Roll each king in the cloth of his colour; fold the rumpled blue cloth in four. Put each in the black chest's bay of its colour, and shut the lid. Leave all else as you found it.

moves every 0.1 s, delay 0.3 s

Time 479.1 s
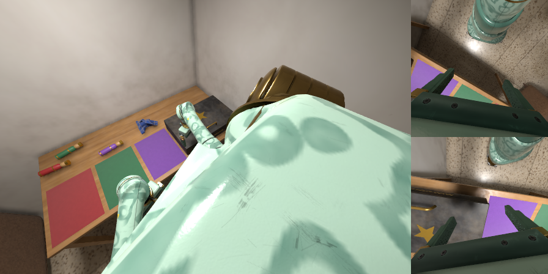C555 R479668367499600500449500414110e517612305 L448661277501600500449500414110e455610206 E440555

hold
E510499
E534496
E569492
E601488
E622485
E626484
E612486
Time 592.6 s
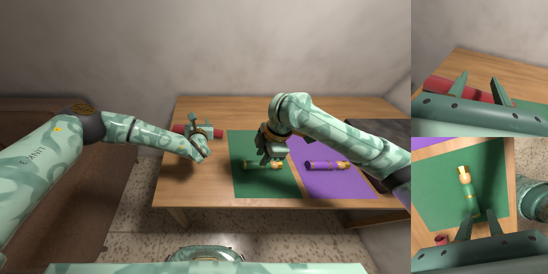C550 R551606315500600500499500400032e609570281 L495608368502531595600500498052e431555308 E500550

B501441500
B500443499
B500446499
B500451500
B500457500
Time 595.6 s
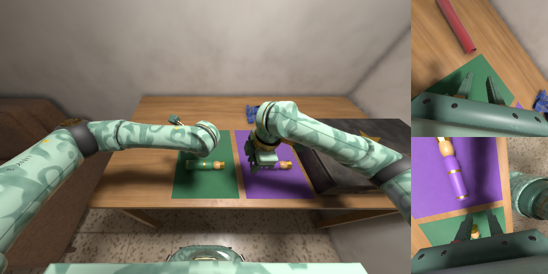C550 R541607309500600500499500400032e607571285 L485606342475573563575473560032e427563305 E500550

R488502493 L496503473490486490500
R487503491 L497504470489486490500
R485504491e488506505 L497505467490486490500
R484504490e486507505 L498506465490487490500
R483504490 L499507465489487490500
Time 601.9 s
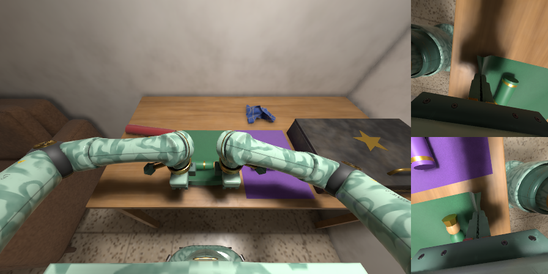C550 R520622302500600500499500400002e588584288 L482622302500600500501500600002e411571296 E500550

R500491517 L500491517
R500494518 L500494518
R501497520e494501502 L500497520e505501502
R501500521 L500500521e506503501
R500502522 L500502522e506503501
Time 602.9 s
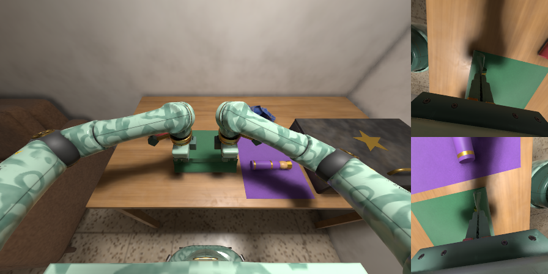C550 R520615322500600499499499400002e584579293 L482616322500600500501500600002e415567300 E500550

R501506523 L500505523e511503502
R500504523 L500504523e512502503
R500503523 L500503523500500501500e513501503
R500504523 L500504523
R500505523 L500505522
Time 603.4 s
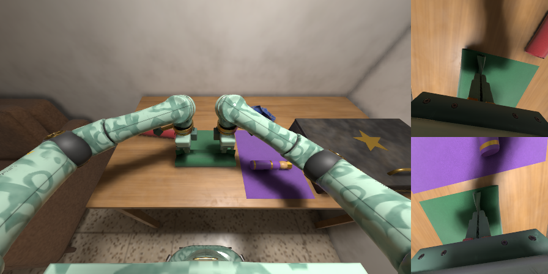C550 R520619336500600500499500400002e576581294 L483619336500600500501500600002e421569301 E500550

R500506520 L500506519
R500508511 L500508511
R500510502 L500510503
R500511498 L500511498
R500511496 L500511496
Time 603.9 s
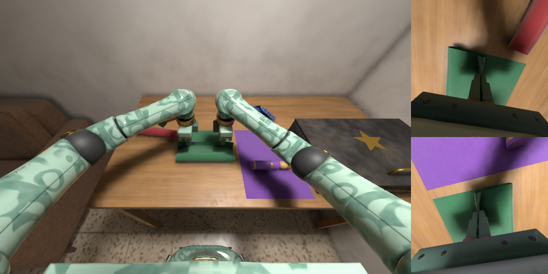C550 R520621347500600500499500400002e570580296 L483622346500600499501501600002e427569302 E500550

R500510495 L500510495
R500508495 L500508495
R500507494 L500507494
R500506493 L500506493
L500503495
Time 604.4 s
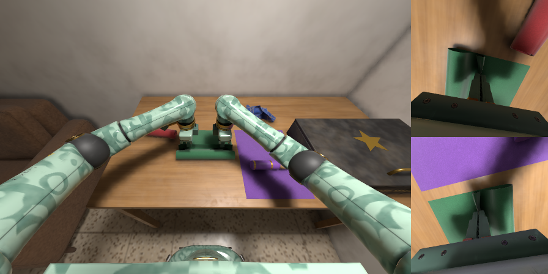C550 R520628346500600500499500400002e570583294 L483628346500600500501500600002e427572301 E500550

R500501498
hold
hold
R500499503500500500516 L500500503500500500516
R500499507 L500500507
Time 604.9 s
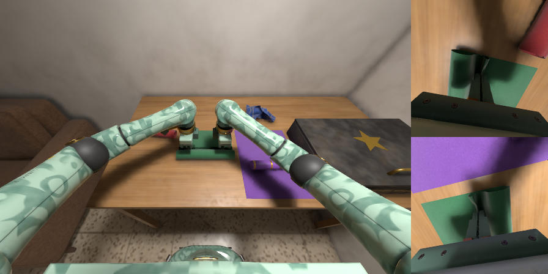C550 R520630345500600501499501400002e570585293 L483630344500600500501500600002e426574300 E500550

R500499506 L500499506
R500499503 L500498503
hold
hold
hold
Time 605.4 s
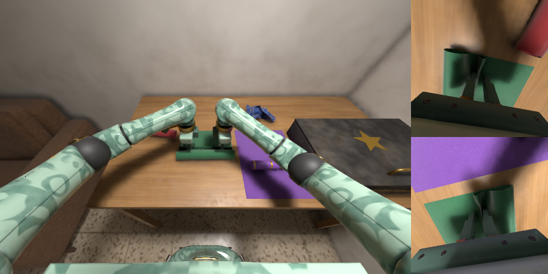C550 R520630346500600500499500400018e569584293 L483630346500600500501500600018e428573300 E500550

hold
hold
R500492500 L500493500
R500486501 L500486500
R500482501 L500482501
R501483500 L500483501
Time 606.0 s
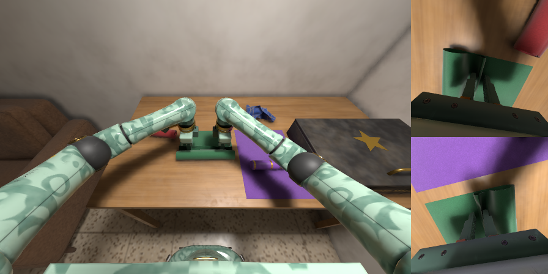C550 R520629347500600500499500400018e569583294 L483630347500600500501500600018e428573301 E500550

R500483501 L500483500
R500483500 L500482500
R500482500 L499482500
R500483500 L500483500
R499488500 L500489500
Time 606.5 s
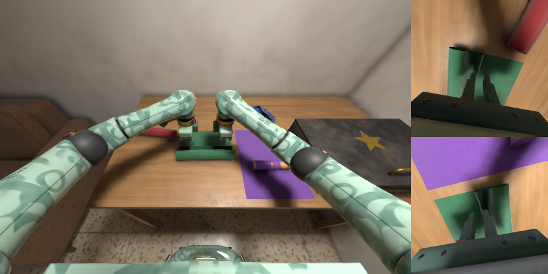C550 R520622347500600501499501400018e570580296 L483622347500600500501500600018e427569302 E500550

L500496500
hold
hold
R506496497500500500514 L500498499504505503534
R511492494 L500496498508510507500
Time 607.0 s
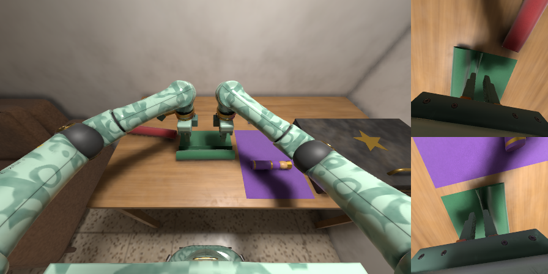C550 R520615347500600500499500400018e571576298 L483615347500600500501500600018e426565304 E500550

R513490492e514498498 L500495498509512509500
R512490492e513498498 L500495498509513509500
R512490492 L500496499509513509500
R512491492 L501496499509512510500
R512491492 L502496498509512509500
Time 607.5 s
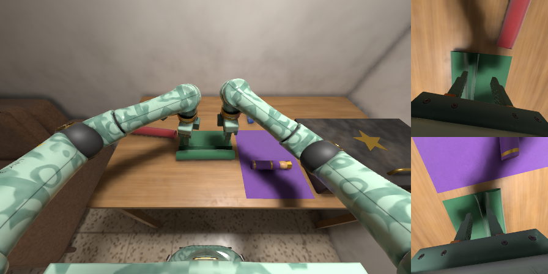C550 R524612345500600501499501400032e575576298 L482615347491599511515491598052e426565304 E500550

R511492491 L502497498509512509500
R511492490 L501497498509513509500
R511493491 L502497498509513509500
R511493491 L503497498509512509500
R510493490 L503497497509512509500
